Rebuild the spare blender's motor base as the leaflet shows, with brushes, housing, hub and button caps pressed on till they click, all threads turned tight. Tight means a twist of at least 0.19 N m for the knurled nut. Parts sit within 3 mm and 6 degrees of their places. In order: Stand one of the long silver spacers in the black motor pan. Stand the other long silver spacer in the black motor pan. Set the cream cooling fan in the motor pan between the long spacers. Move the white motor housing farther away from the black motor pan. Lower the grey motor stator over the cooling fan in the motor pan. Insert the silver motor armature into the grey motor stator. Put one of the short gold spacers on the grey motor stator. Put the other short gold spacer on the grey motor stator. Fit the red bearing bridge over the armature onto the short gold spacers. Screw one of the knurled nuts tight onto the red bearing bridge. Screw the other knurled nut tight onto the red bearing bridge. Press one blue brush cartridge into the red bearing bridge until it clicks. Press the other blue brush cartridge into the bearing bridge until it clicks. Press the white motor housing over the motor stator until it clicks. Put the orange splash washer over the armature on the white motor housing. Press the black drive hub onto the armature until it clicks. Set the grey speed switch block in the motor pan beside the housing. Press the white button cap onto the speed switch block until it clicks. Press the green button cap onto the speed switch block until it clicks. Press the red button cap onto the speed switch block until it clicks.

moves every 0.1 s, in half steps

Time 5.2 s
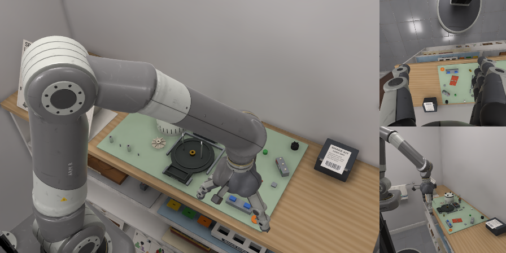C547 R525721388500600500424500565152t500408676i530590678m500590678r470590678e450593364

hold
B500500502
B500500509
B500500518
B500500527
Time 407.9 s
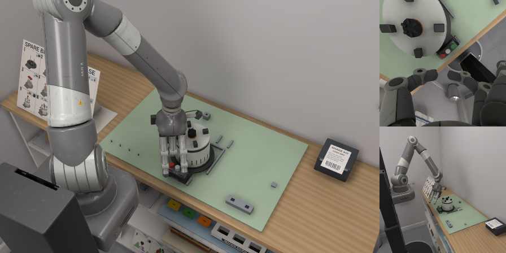C547 R478755469492600500517501401020t500477657i530623659m500520660r470622660e427607448

R500452500r500503497
R500470500r500504496
R500486500
hold
Rr500503497
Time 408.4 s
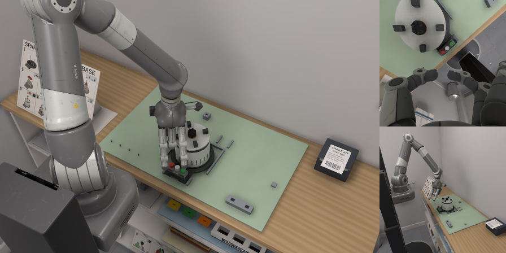C547 R478747469492600499517501401020t500477657i530625657m500520660r470621660e425604442

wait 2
Rr500503497
hold
Rr500503497
Rr500503497
Rr500503497
Rr500503497
Rr500503497
hold
Rr500505496
Rr500506495
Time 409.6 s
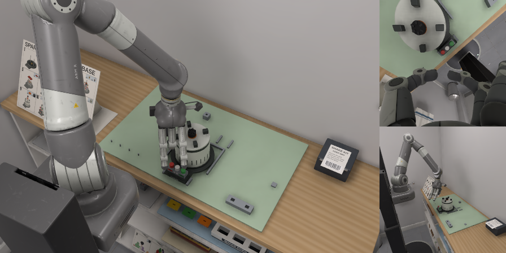C547 R478747469491600499517500401020t500477657i530625657m500520660r470617664e425604442

Rr500505496
Rr500505496
Rr500505496
Rr500505496
hold
hold
Rr500502498
done
